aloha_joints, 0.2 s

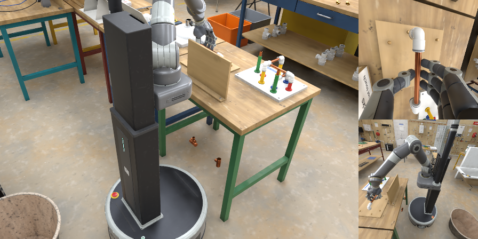R joints -59 38 -27 103 1 29 24, 591 342 140, 36 1 -93, 93 2 36, 9, tips 0 -19 176, 30 13 178, 0 14 178, -30 14 178. Torso joints 782. Base. Camera -563 -973 936, 46 64 -62, 82 -58 2
[-1.028, 0.663, -0.468, 1.792, 0.010, 0.515, 0.424, 0.06, 0.000, -0.019, 0.176, 0.030, 0.013, 0.178, 0.000, 0.014, 0.178, -0.030, 0.014, 0.178, 0.782, 0.000, 0.000, 0.000]

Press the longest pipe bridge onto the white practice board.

[-1.030, 0.664, -0.471, 1.791, 0.008, 0.518, 0.425, 0.00, 0.000, -0.001, 0.168, 0.030, 0.004, 0.174, 0.000, 0.005, 0.175, -0.030, 0.006, 0.174, 0.782, 0.000, 0.000, 0.000]
